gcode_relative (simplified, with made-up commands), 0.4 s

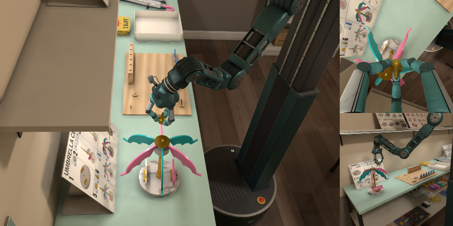R 583 150 304, 1 -1 -100, -97 26 -2, 22, tips 0 -20 152, 17 10 152, -16 9 152. Base. Camera 881 903 1183, -27 -64 -72, -94 32 7

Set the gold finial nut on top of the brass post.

G91 G1 X13.9 Y55.5 Z-0.1 A0.0 B0.1 C3.3 S7.3
M100 (thumb) 0.0 2.1 -0.3
M100 (index) -3.0 -2.0 -1.0
M100 (middle) 2.1 -1.1 -2.0
